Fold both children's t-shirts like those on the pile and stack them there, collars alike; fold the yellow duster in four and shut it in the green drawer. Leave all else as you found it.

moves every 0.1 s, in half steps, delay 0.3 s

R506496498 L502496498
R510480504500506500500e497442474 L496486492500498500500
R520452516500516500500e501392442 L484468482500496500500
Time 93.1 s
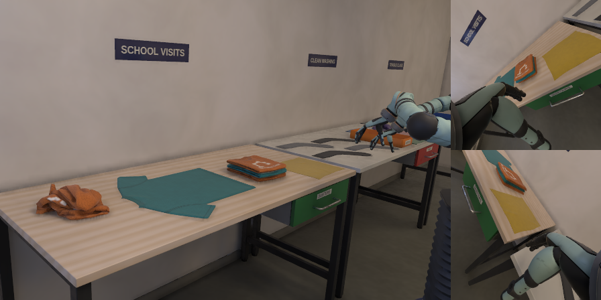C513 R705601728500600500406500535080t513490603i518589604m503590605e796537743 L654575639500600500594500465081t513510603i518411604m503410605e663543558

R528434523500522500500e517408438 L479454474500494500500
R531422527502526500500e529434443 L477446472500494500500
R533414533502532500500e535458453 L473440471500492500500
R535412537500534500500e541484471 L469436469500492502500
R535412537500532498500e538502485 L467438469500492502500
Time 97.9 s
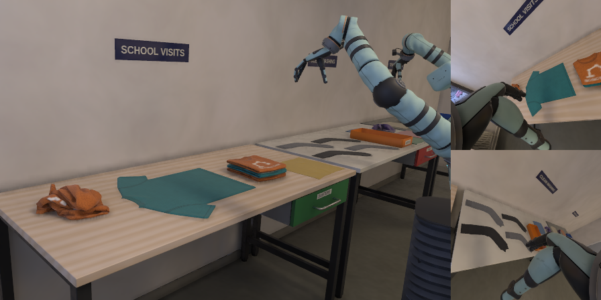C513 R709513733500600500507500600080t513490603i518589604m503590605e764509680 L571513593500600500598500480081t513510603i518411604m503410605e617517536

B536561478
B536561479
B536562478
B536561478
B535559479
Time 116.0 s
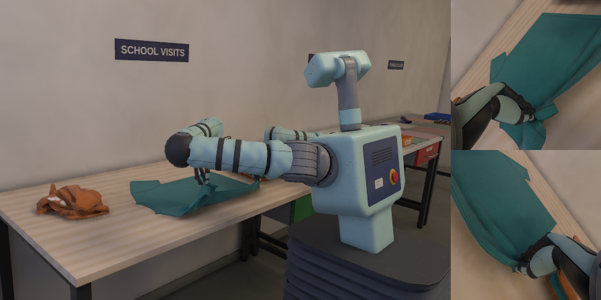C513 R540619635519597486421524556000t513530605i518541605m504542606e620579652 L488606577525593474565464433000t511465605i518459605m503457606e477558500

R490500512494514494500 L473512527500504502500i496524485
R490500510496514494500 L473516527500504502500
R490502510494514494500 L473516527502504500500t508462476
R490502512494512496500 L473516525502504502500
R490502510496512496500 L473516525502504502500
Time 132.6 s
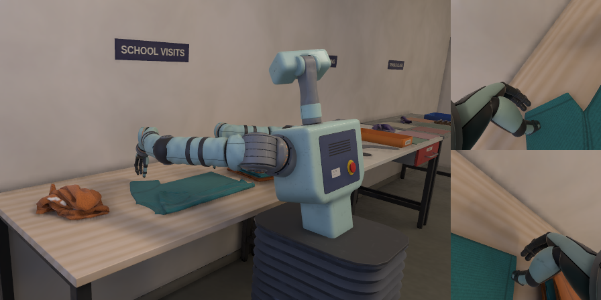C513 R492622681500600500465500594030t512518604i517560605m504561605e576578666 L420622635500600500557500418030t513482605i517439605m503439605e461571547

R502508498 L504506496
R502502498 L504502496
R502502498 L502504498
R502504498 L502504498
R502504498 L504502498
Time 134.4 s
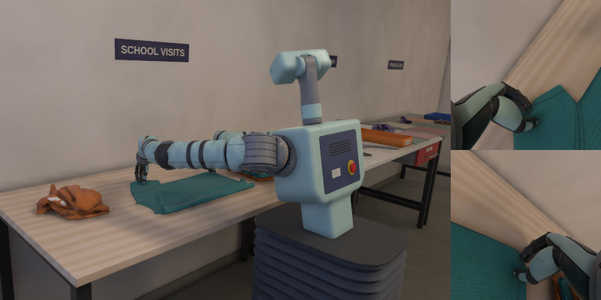C513 R492628681500600500465500594018t513524605i517554605m504555605e576581665 L421628635500600500557500418017t512475605i517445605m503447605e461575547

R502502494t500504500i500495500m500495500 L504502494t500494500i500504500m500505500
R504502494t500505500i500494500m500495500 L504502494t500494500i500504500m500505500
R504502494t500505500i500494500m500496500 L504502494t500494499i500504500m500505500
Rt500505500i500493499m500495500 L504502494t500493500i500505500m500506500
R502502496t500505500i500493498m500495500 Lt500493499i500505500m500506499
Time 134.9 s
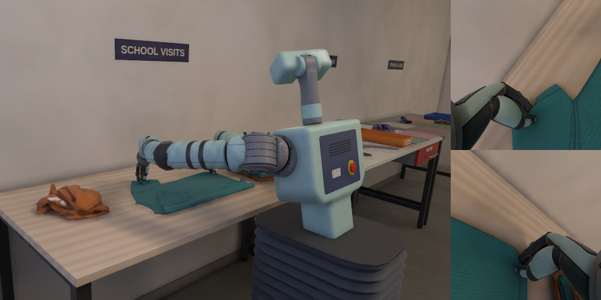C513 R492628679500600500465500594006t512529605i517547606m504549605e576582665 L421628634500600500557500418005t513470605i517451605m503453605e460575545

Rt500506500m500495500 L502502496t500492499i500506500m500506499
Rt500503499m500494499 Lt500496499i500507499m500502499
Rt500502499i500498500m500496500 Li500507498
Rt502519493i499491496m500494497 Lt501483495i499508497m501506497
Rt504533485i497482491m501490494 Lt504469487i498516492m501511494
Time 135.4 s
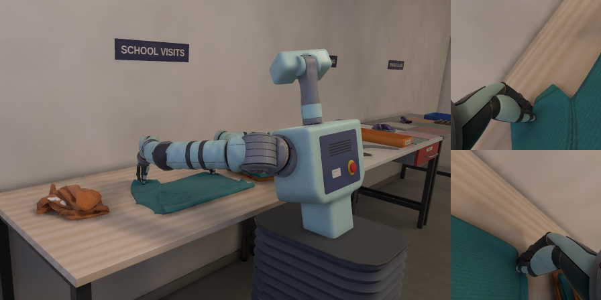C513 R493628679500600500465500594000t512532606i518542605m504544606e576582665 L422628633500600500557500418000t512467606i518454606m503457607e460575544

Rt506541475i496477485m501487491 Lt506457476i497524486m502515491
Ri496479486 Lt507455473i497526484m502516490
R502502500 Lm503514492
Li496526485
hold
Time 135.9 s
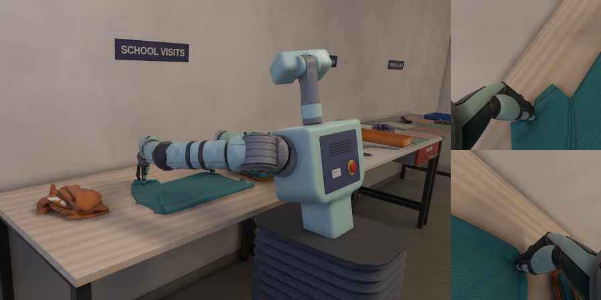C513 R493628678500600500465500594000t512535605i518537604m505543606e576582665 L422628633500600500557500418000t513465606i519456606m502460605e460575544

Lt507458474
hold
Rt507537477 L502500498
R504496498502498500500 L506490494502498502500
R508492496506494502500 L510480490506496504500
R510488494508492502500 L514472488508496506500e488484476
R510484490508492502500 L516468486506496506500t507461475
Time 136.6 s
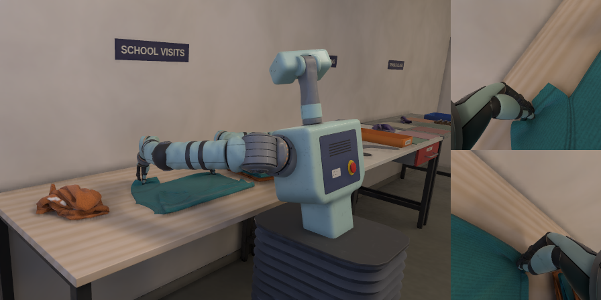C513 R493628678500600500465500594000t511537604i517536603m503544606e576582665 L422628633500600500557500418000t513463605i518457606m503459606e460575544

R508484490508492504500 L514466486506496504500
R508486492506492504500 L514468486508496504500
R508486492508490504500 L518468482508496506500
R510488492510488504500 L522468478508496506500
R512488490512488506500 L524466476510496506500
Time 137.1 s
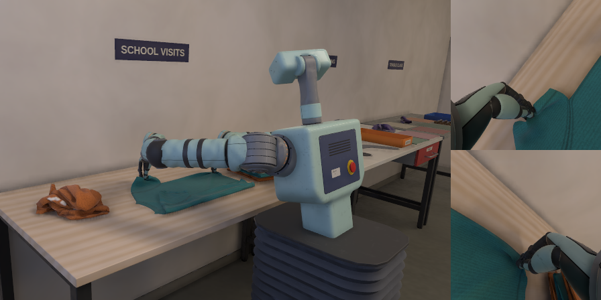C513 R494625677497600507459492591000t511539604i518536603m503545606e580581667 L425621630495600506560508420000t512461605i519457606m503459606e457571536

R512488488512488506500e520496510 L526466477510496508500
R512488490510486506500 L526466477510496508500
R512488490510486506500 L526468477510496506500
R512490490510488506500i496479486 L527474475508496506500
R512492490508488506500 L527482475506498506500
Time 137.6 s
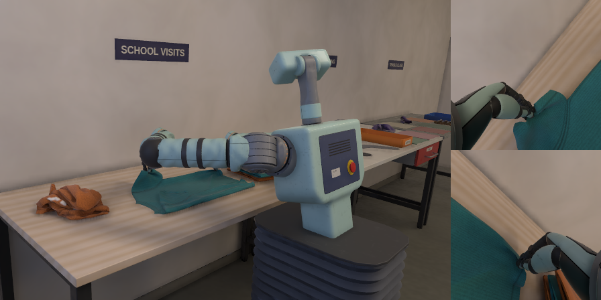C513 R497622675490598517448480583000t511539604i518536603m503545606e586580670 L431611624486598516562521425000t512461605i519457606m503459606e454567524

R510494490506488506500 L529484475506498506500
R512494492506488506500 L529484475506498506500
R512494492508486506500 L529486473506496506500
R510494492508486506500 L529484473508496506500
R510494490506488506500 L527484475508498506500t507463476e500494480
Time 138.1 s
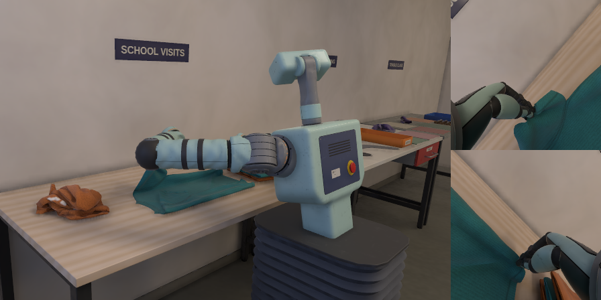C513 R499620673481596523440470575000t511541603i518537604m503545607e593580672 L438606618480595523563530429000t512460604i519457606m503459606e453567515

R512494490506488506500 L527488475506498506500
R512496490506488506500t507531479 L529496475504496504500t507468478
R514498490506490506500 L529506473504496504500
R514500488504490506500 L529510473504498504500
R512502488504490504500 L529512475502498502500
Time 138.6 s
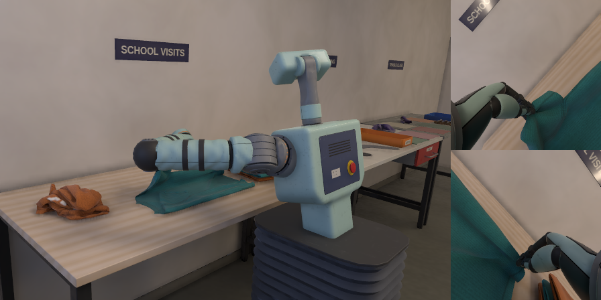C513 R502619671473592527433462564000t511542603i518537604m503545607e599580673 L445602611473592528563539433000t512455603i519459605m502459606e453566509

R514502488504492504500 L529512475502496502500
R514500488504492506500 L529512473504496504500
R514500488504490506500i497482488 L529512473504496504500
R514502486504490504500 L529512473502496504500
R512502486502490502500t502497501i500504502m501497499e514492502 L529518475502498502500
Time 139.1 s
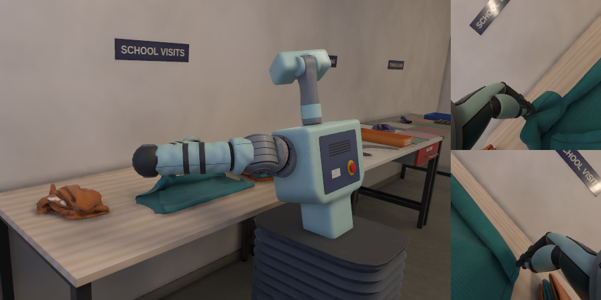C513 R505620668466590528430456556000t511544602i517534602m503543605e605581673 L452606604469590531564543436000t512455603i519459605m502459606e454570505

R512504488500490500500t502498501 L529526475
R512506488500490500500t502500500i500503501m501496498 L529530473e504514492
R514506488500490500500t504508497i499496498m501493497 L527530473
R514504488500490500500t503513493i499492496m500492496 L527528475
R514506488500490500500t503513493i500492496 L529528475
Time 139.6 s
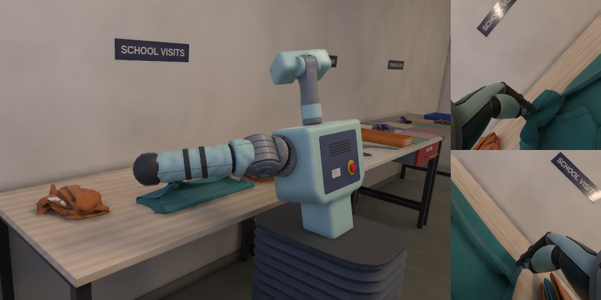C513 R508621664461588526426453548000t510542602i518538604m503544606e610580674 L460612596467589532564546439000t512455603i519459605m502459606e455574501

R512506488500490500500t502506497i501497499m500495498 L529530475
R512506488500492500500t502501499i504501501m501497499 L527528475
Rt503498500i505505502m501498499 L518516482
R504498496498498500500t502503499i501497499m501496499
Rt503517492i498488494m501492496
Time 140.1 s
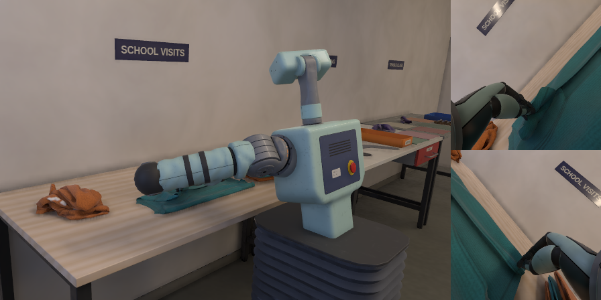C513 R511623662459588523422453541000t508542602i515535603m501544606e613580674 L466620590467589532564546439000t512455603i519459605m502459606e457580498

Rt506529483i496481489m502487493
Rt506530480i497481488m502487492
Ri498481487
R500496500t506527481m501486491
R500498502
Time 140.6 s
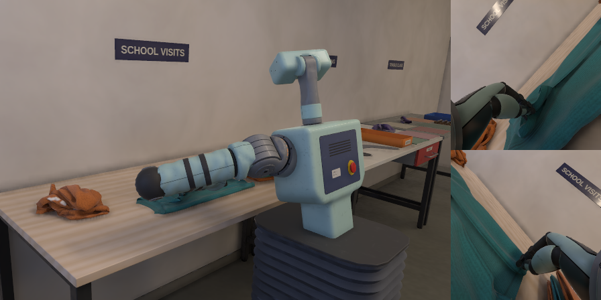C513 R512624661458588521421453540000t510543602i517535603m502543606e615580674 L469622588467589532564546439000t512455603i519459605m502459606e458582497

R500498500t506528482i497484489
hold
hold
Rt506527481
Rt506527481
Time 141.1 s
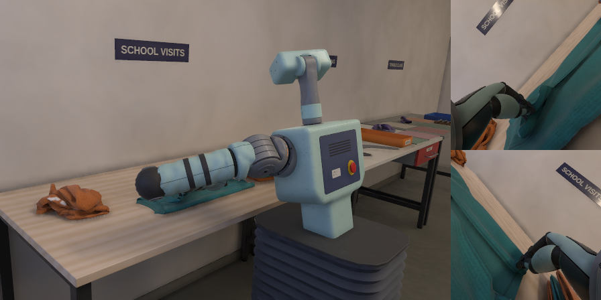C513 R512624661458588521421453540000t512545602i517533602m504543606e615580674 L469622588467589532564546439000t512455603i519459605m502459606e458582497

hold
hold
hold
Ri497483488
hold
Rt506526482
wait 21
R508494494 L502496498
R514490488t506524483i497484489 L502494498t506469479
R512492490500500498500t504514491i499492495m500492495 L502494500496500498500t504479488i497515492m502507494
R506496494t502492501i501509502m500506500 L504494500494500496500t502502498i499498498m501492499
R502498496498500496500t501478504i501523503m500512500 L502496498494500494500t501520502i500485501m500485500
R502498498496500494500t501475505i502520502 L502496498494500494500t499526502i499486500m499486499
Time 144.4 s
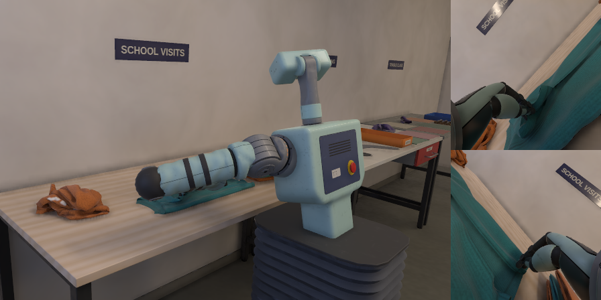C513 R513623660458588521421453540000t512547601i517533602m504543606e616579674 L469622588467589532564546438000t512455603i519459605m502459606e457581498

R502496498498500494500t500475506i503519503m500511500 L502496498494500494500t500530503m500484500
R502496498498500496500i502516503m500505500 L502496498494500494500t499517501i499495500m500493500
R502496498498498496500i500507501 L502496498494500494500t500505500m500498500
R502498498498498496500t501497500 L502496500496500494500t500499500
R502498498498500496500
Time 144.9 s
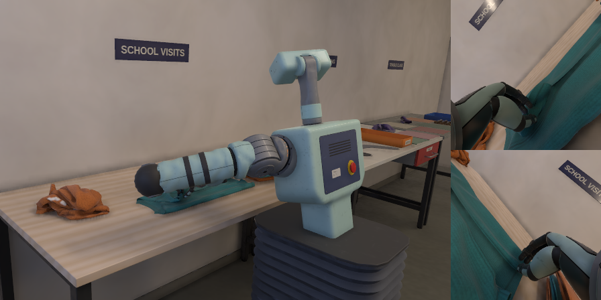C513 R514623659462591520419458541017t511525605i519553604m503556605e615578674 L469622588472592526567538436023t513478604i518444605m503442605e457579498

L500498498498500500500m500501500
R502496498i499500501
hold
L502496500
hold
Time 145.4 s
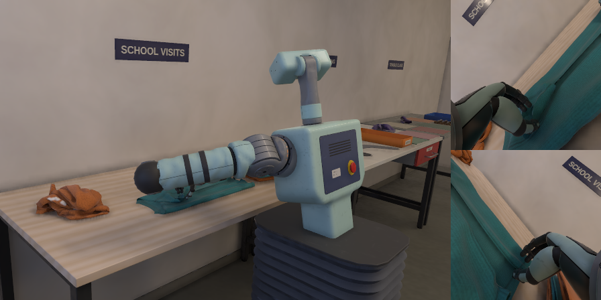C513 R514623659465592518418461541024t512521605i519558605m503557606e614577674 L469622588475594523568534435025t513480604i518443606m503442605e456578499

R502494498 L502498500498502496500
R504490496498500496500 L502500500490506490500e496476506
R506486494496500492500 L500502502482508484500
R506484494496500492500 L502502502482508482500
R506486494494500492500 L502500502482508482500
R504484492494500492500 L502500502482508482500
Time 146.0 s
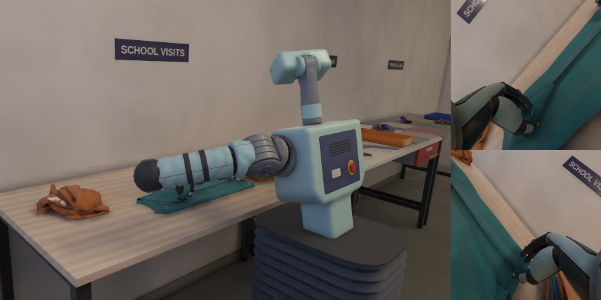C513 R515622658467593517417463541024t512521605i518558606m503557606e614574675 L469622588481596519567527431024t513480604i518443606m503442605e455574500

R504484492496500492500e490478504 L506500498484508486500
R504482494496500492500e490476504 L512498490490506492500
R504480496496500492500e490478502 L516496482494506496500
R504480496496500492500 L518494478496506496500
R504480494496502490500 L520496478496504496500
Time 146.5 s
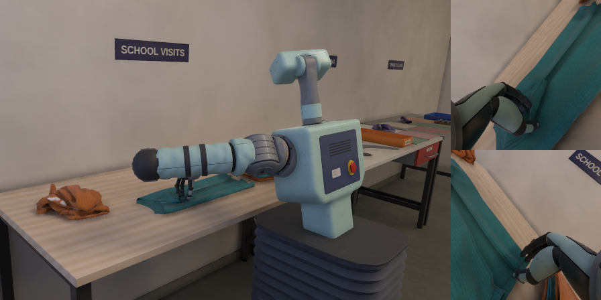C513 R516619657474596513415471543024t512521605i518558606m503557606e613570675 L470624588496600505565506424024t513480604i518443606m503442605e455570501

R504482494496500490500 L520496480496504498500
R502482494494500492500 L518496480496506498500
R504482496494500492500 L518496480496506496500
R504480496496500490500 L520496480496506496500
R504480494496500490500 L518496480496504496500
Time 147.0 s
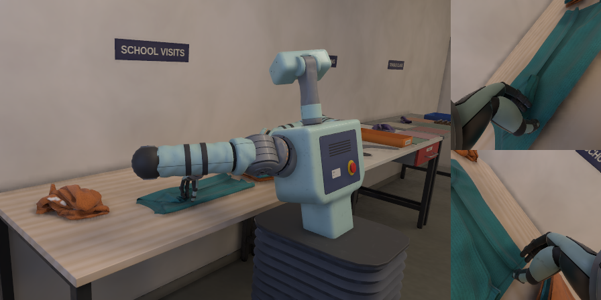C513 R517615656483598509412481544024t512521605i518558606m503557606e611563676 L476623582500600500561500420024t513480604i518443606m503442605e455567497

R504476490494502490500 L514490482496504496500
R506468488494508490500 L504476488494502496500
R506460484494512490500 L496466494494500498500
R508458484494512490500 L494464496494500498500
R508452480494512490500 L490454494496500496500
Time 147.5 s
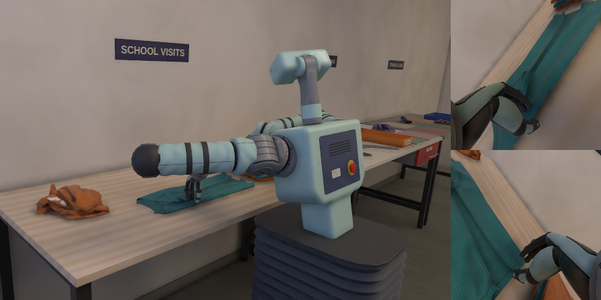C513 R518610654491600505412490546024t512521605i518558606m503557606e609559676 L480623577503600497557495418024t513480604i518443606m503442605e456565495

R509442474494510492500 L482436494498500498500
R509436470496506494500 L476424496
R511434468496506494500 L474420495
R509432468496506494500 L474418495
R509432468496506494500 L474420495
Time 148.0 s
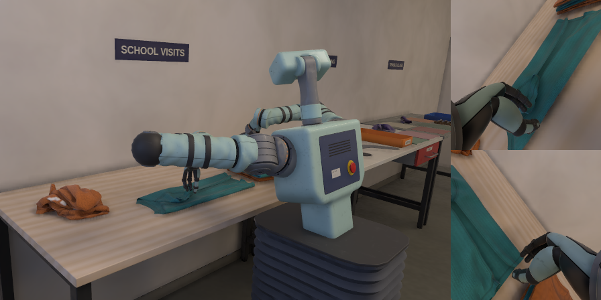C513 R520596648501600499417501556024t512521605i518558606m503557606e603546674 L476609576506600492557490418024t513480604i518443606m503442605e458552491

R509434468496506494500 L474420493
R509434468496506494500 L474420493
R509446474496506496500 L480434496
R506472488 L492466498
hold
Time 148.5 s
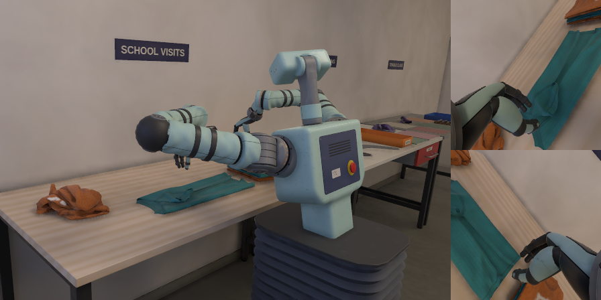C513 R522580640506600496420507560024t512521605i518558606m503557606e601535671 L469589575506600492557490418024t513479604i518443606m503442605e461544486

hold
R502498500
hold
hold
hold
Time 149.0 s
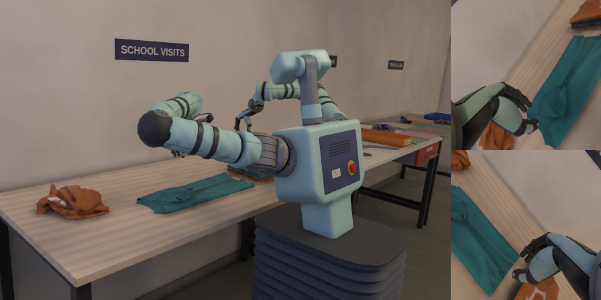C513 R523573637507600494422510562024t512521605i518558606m503557606e600530669 L466581574506600492557490418024t513480604i518443606m503442605e462542485

hold
L496532516492494494500
L491566534484490488500
L491576540482488486500e469534569
R502498500 L491576538482486486500
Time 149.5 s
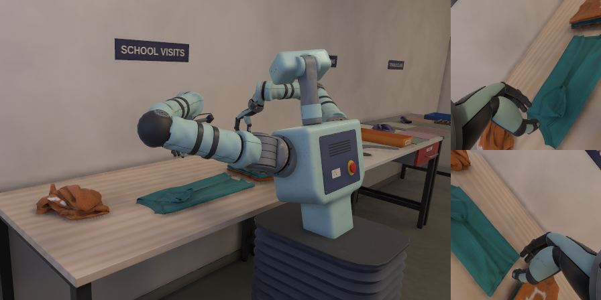C513 R523573637507600494422510562024t512521605i518558606m503557606e600530669 L466581574507599491557489419024t513480604i518443606m503442605e462542485

L491576536484486488500
L493576536484488488500
L493576536484488486500
L491574534484488488500
L498556518490492494500
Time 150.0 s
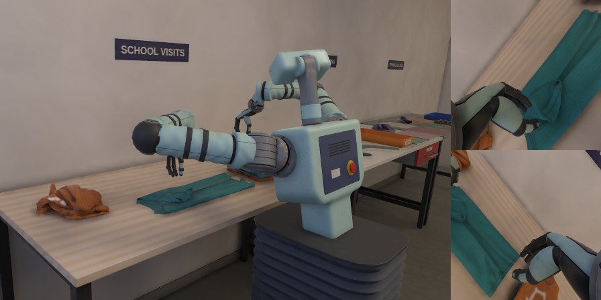C513 R523573637507600494422510562024t512521605i518558606m503557606e600530669 L463603585523595476563467430024t513480604i518443606m503442605e455551503

L504536502
L506528494
L508526492
L514514488502500502500
L522502482502500502500
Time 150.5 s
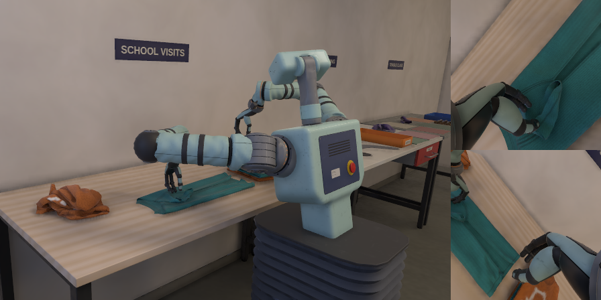C513 R523573637507600494422510562024t512521605i518558606m503557606e600530669 L463620590532590469565456438024t513480604i518443606m503442605e453561514

L526498481502500502500
L526496481502500502500
L526496479502500502500
L526496479502500502500
L526498481502500502500
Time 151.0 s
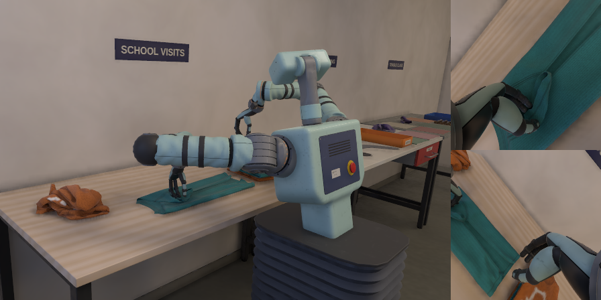C513 R523573637507600494422510562024t512521605i518558606m503557606e600530669 L467623586530591471566458437024t513480604i518443606m503442605e453562512

L526498481502502502500
L522496480502504502500
L522494480504506502500
L522494480504508502500
L520494482502510502500
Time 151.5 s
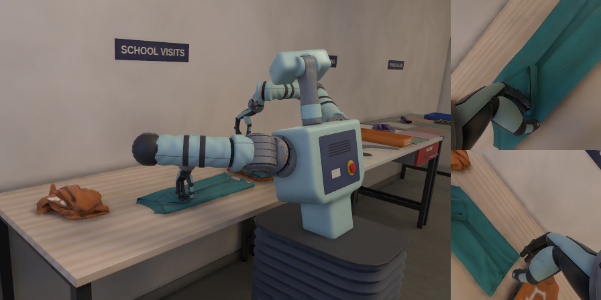C513 R523573637507600494422510562024t512521605i518558606m503557606e600530669 L475622580527592473566462435024t513480604i518443606m503442605e453560506

L520494482502510502500
L518492484504510504500
L504480492506514504500
L490470502508522506500
L482466508510526506500
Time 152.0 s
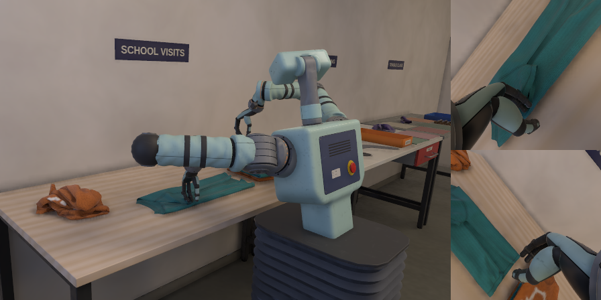C513 R523573637507600494422510562024t512521605i518558606m503557606e600530669 L480621575522594474561466428024t513480604i518443606m503442605e454559502

L482466510512526506500
L482464508512524506500
L482466508510524506500
L490480504506514504500
L498492500502504502500
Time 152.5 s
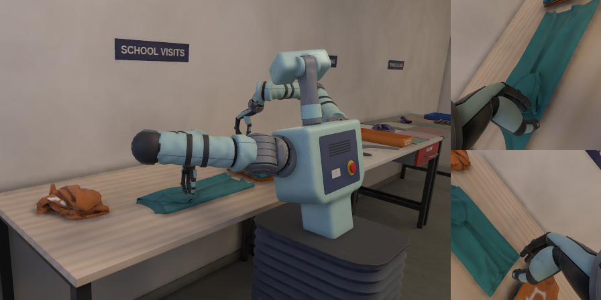C513 R523573637507600494422510562024t512521605i518558606m503557606e600530669 L475614577512597479546476414024t513480604i518443606m503442605e455557497

hold
hold
R479504470502488502500t501499500i500501500m500502500 L482494504502512500500t500503500i500496500m500497500
R455512441502474502500t501495500i500504500m500505500 L462492507506526500500t500504500i500495500m500495500
R447516431502470504500 L454492507508530500500t500504500
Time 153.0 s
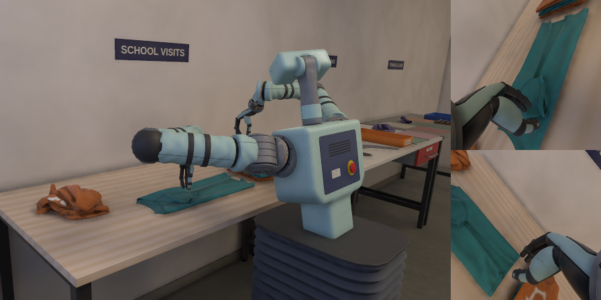C513 R523573637507600494422510562024t512521605i518558606m503557606e600530669 L473611578508598482538480410024t513480604i518443606m503442605e456555494

R447516431502470506500 L454490507508530500500
R447516431500468506500 L456488507506530500500
R449516431500468506500i500501500 L456490507506528500500
R449516433500470506500 L456488509508530502500
R449516433500470506500 L456488509508530502500
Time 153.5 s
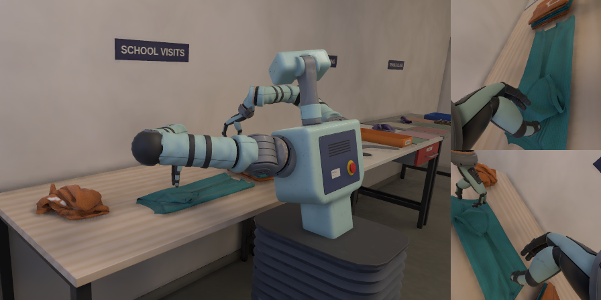C513 R509578619506600497408506538033t513516605i518562606m503562606e581534665 L461609580504599486512485402033t513483604i518438606m503437605e457555490

R449516433502470506500 L456490509508530502500
R449516433502470506500 L456490507508530502500
R449514431500468506500 L458490507506530500500
R449518433500470506500 L460492509506528500500
R451532441500472504500 L472500507506522502500
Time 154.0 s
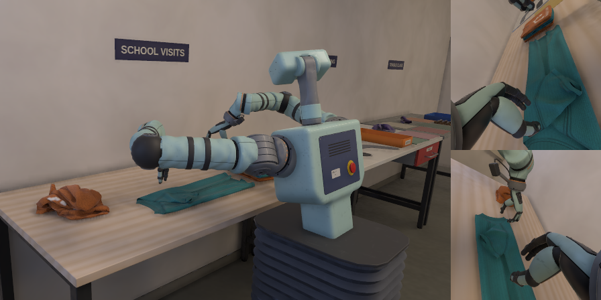C513 R494583601503600500401503511034t513516605i518563606m503562606e563542657 L447607583500600493484493402033t513484604i518438606m503437605e456559492

R451544447500472502500 L486510506504518502500
R451550451498474502500 L490514506502516500500
R453550451498474504500 L492514506502514500500
R453550451500474504500 L492514504502514500500
R451550449500474502500 L490514504502514500500
